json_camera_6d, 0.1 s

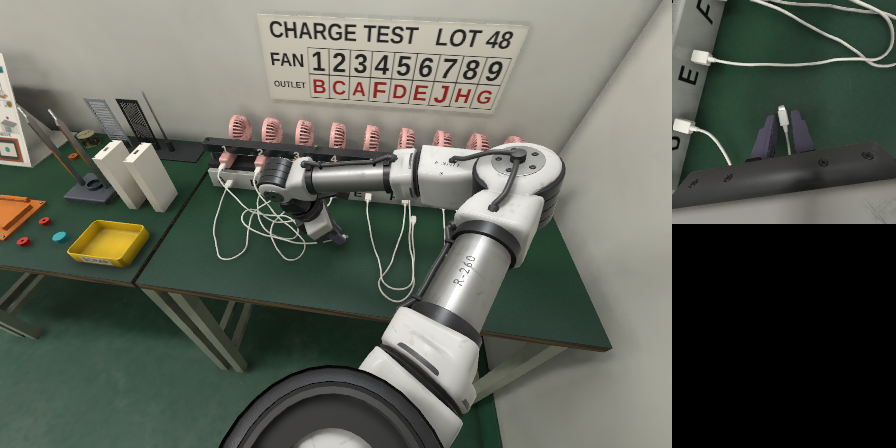R 5 26 702, 47 46 75, 28 72 -63, 21. Base. Camera 1344, 0 -66 -75
{"arm": {"position": [0.005, 0.026, 0.702], "rotation": [0.834, -0.510, -0.213, 0.283, 0.725, -0.628], "gripper": 0.021}, "base": [0.000, 0.000, 0.000]}

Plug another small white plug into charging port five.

{"arm": {"position": [0.005, 0.030, 0.707], "rotation": [0.833, -0.511, -0.213, 0.284, 0.725, -0.628], "gripper": 0.021}, "base": [0.000, 0.000, 0.000]}
